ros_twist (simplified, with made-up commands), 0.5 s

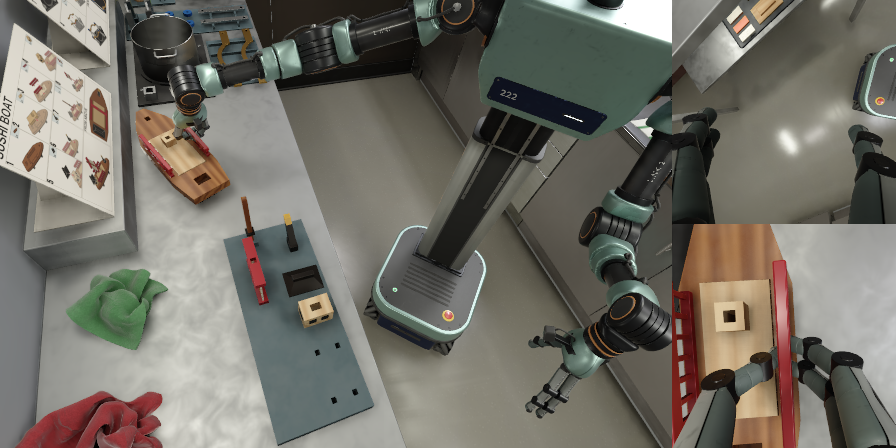R 353 -809 90, -16 -31 -94, -93 36 4, 0, tips 0 -7 143, 12 8 146, -12 1 142. L 558 202 121, 25 -21 -94, -97 -11 -23, 126, tips 0 75 145, 12 -74 147, -12 -74 147. Base. Camera 948 -119 926, -53 -20 -83, -45 89 8

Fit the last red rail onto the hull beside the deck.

right_twist: {linear: {x: 0.000, y: 0.001, z: 0.001}, angular: {x: 0.00, y: -0.02, z: 0.02}}
right_gripper: {position: 0.000}
right_thumb: {thumb_x: 0.000, thumb_y: 0.000, thumb_z: 0.000}
right_index: {index_x: 0.000, index_y: -0.002, index_z: -0.001}
right_middle: {middle_x: 0.000, middle_y: 0.000, middle_z: 0.000}
left_twist: {linear: {x: 0.000, y: 0.000, z: 0.000}, angular: {x: 0.00, y: 0.00, z: 0.00}}
left_gripper: {position: 0.126}
left_thumb: {thumb_x: 0.000, thumb_y: 0.000, thumb_z: 0.000}
left_index: {index_x: 0.000, index_y: 0.000, index_z: 0.000}
left_middle: {middle_x: 0.000, middle_y: 0.000, middle_z: 0.000}
cmd_vel: {linear: {x: 0.000, y: 0.000}, angular: {z: 0.000}}
